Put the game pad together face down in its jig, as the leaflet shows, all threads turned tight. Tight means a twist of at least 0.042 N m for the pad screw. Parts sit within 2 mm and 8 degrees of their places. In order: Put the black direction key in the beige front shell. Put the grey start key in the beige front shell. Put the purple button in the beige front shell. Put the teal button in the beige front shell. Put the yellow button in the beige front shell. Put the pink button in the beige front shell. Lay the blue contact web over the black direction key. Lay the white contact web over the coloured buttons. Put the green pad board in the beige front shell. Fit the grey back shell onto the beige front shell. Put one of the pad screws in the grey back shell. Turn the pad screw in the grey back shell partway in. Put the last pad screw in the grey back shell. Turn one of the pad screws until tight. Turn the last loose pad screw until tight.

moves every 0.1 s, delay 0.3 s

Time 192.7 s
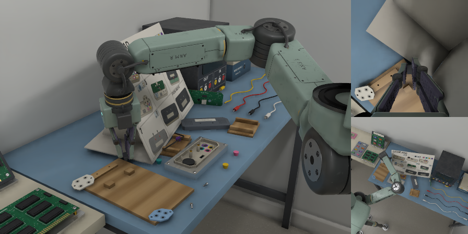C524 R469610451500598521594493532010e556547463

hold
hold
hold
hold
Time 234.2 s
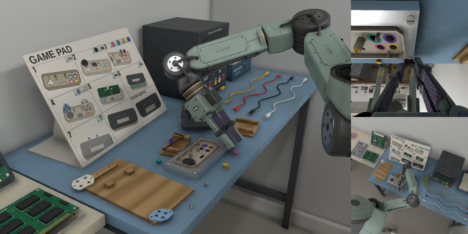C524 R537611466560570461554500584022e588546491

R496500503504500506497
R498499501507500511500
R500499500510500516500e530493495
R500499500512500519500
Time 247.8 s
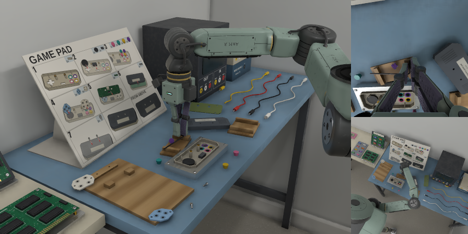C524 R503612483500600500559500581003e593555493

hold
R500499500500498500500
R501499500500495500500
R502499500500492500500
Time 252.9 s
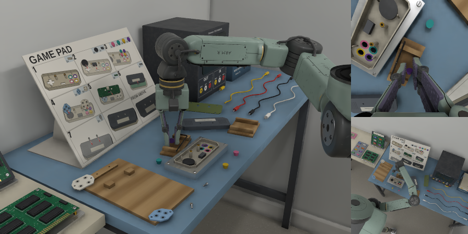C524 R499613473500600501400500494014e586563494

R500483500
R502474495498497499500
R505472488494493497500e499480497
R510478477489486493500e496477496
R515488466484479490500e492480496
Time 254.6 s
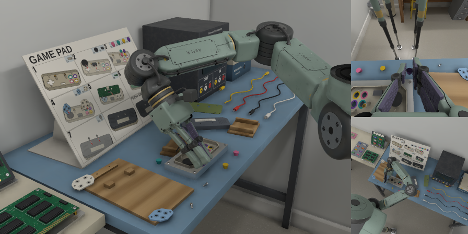C524 R517606431559571462445500416014e563553490

R493505504
R494502504
R495500504501500502500
R497499502503500504500
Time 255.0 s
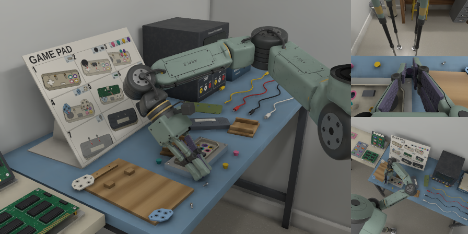C524 R515611432559571462446500416014e561556490

R498499501506500509500
R499500500509500514500
R501500500511500517500
R502499499512500519500
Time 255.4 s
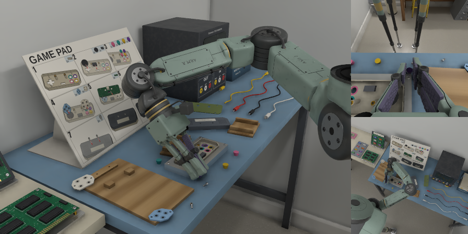C524 R514611432555575465446500416014e563554490

R502499499512501519500e526487501
R501499499512501519500
R501500499512500518500
R502500499512500518500
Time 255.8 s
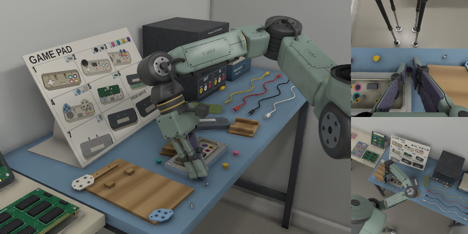C524 R515611432534591478446500416014e572548490

R502500499511500517500e521492499
R502500499509500514500e515504502
R501501499506500510500e509510504
hold
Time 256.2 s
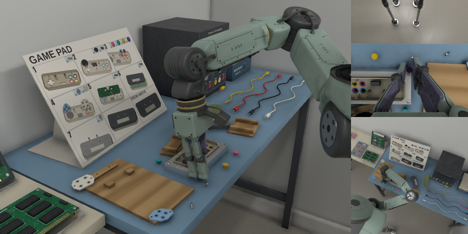C524 R516611431509599495445501416014e582543490

hold
hold
R503500498
R506498496
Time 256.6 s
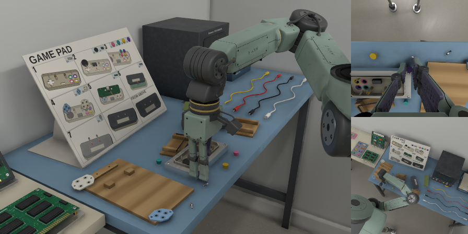C524 R516612431500600500445500416014e584545491

R507489497
R506481500
R510487506498500498500
R515500510496500497500
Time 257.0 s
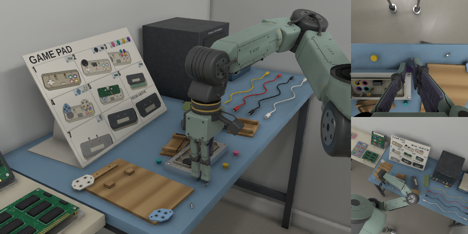C524 R518610430500600500445500416014e585545490

R512514508497500497500
R506520503
R500517500
R499511500
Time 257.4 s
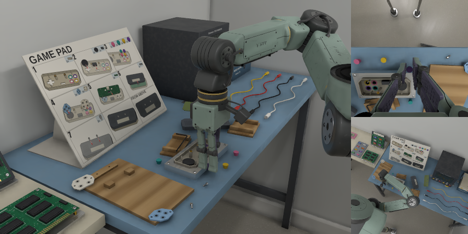C524 R523609433503600496445499416014e592547491

R500505500
hold
hold
hold
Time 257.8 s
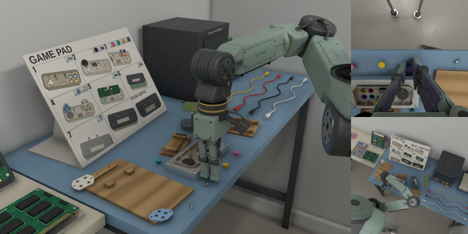C524 R523614433504600497446499416014e591549492

R500500500500500500508
hold
hold
hold
hold
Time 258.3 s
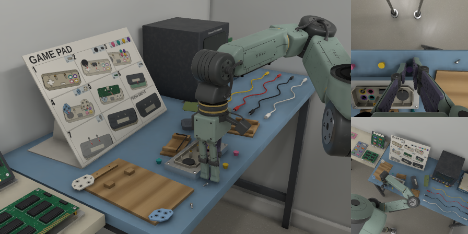C524 R523614433504600497445499416019e591549492

hold
R499497501499502498497
R498494501499505496500
R498498500499504497500
R500504499
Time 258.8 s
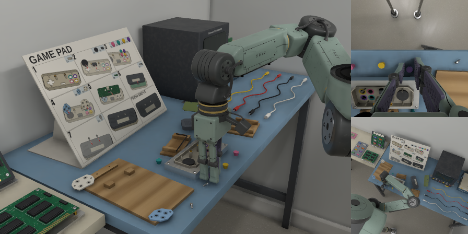C524 R523614433504600496445499417022e591549492

R501505500
hold
hold
hold
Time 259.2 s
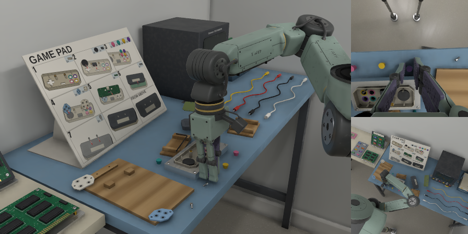C524 R522614433507600495442500419019e589549492

R500500500500500500491
hold
hold
hold
hold
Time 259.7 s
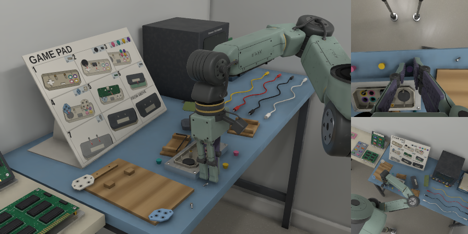C524 R522614433507600495442500419014e589549492

R500500500500500500496
R500495500500500500504
R500485500
R499478504500498499500
R500475512501493498500
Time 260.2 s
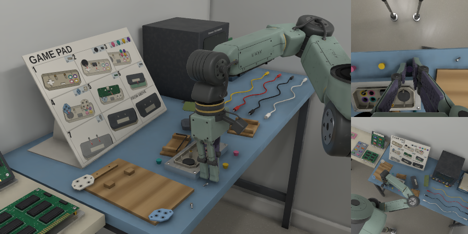C524 R522613433507600495442500419013e590549492

R500481524503486497500
R499490536505478496500
R499498544506473495500
R499500549507470495500e506506501
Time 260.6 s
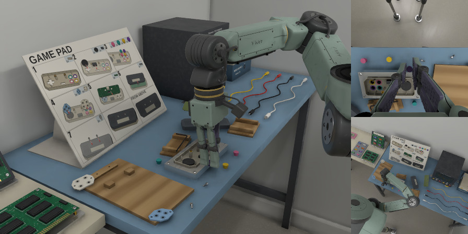C524 R522604438509600498450503413013e591547491

R500501547507471495500e509496498
R500501546507472495500e512486495
R500502537505477496500e510490496
R500506525504485498500e507499499
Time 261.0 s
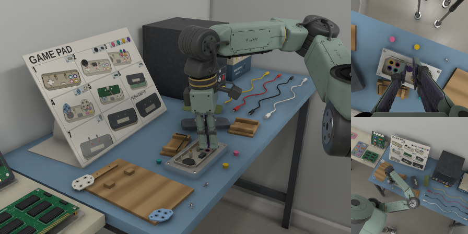C524 R522604457515598510488512401013e594549491

R499507512502492499500e503503501
hold
R500501501
hold
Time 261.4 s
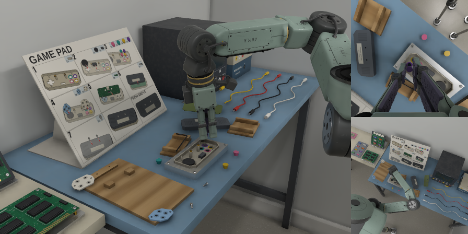C524 R522605468515597519512517402013e596547490

hold
R500507500500500501500
R500513500
R500514500
R500511500
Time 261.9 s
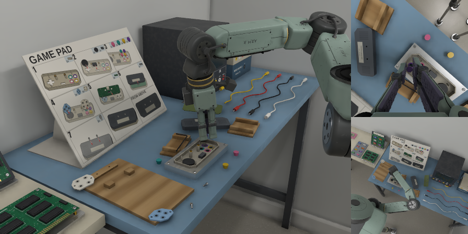C524 R522606468515597519513517402013e597547490

R500506500
hold
hold
R500500499500500500510
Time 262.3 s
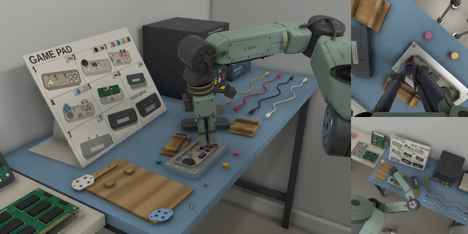C524 R522611468514597519513517402013e597550491

R500500499500500500504
hold
hold
hold
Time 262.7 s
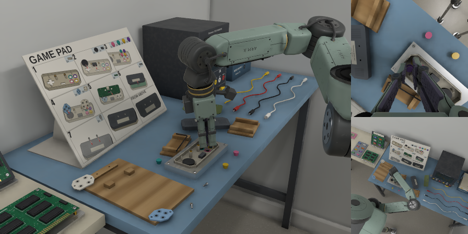C524 R522611468514597519513517402017e597550491

hold
R499492499
R497484498500500501503
R491479498499504504500
R484481498498509507500
R472491496496515513500
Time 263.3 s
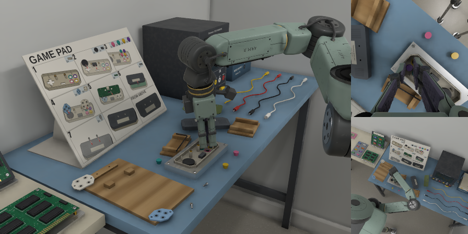C524 R522609468514597519513517402017e596548491

R463501494494520518500
R458505493493523520500
R460506494493522519500
R470508496495516515500
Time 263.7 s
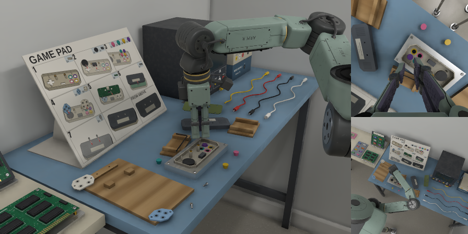C524 R513603466503599514495514401020e595549491

R481511498497509510500
R490514499499504505500
R494516500
R496514501
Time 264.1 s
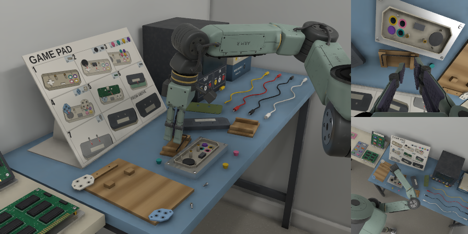C524 R499606464483598507467501405020e593555493

R498512501
hold
R500502500
hold
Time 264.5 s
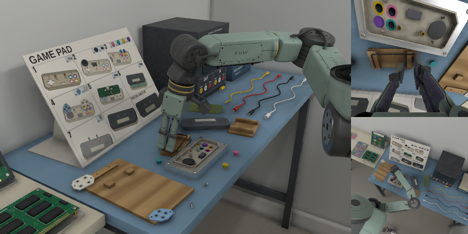C524 R496612464480598507465500406020e592558493

hold
hold
R500501500500500500487
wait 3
R500500500
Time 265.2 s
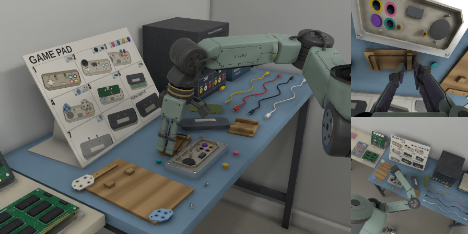C524 R496613464480598507465500406019e592558493

hold
R499500500500501500497
R495500501500502500497
R490499503500503500497
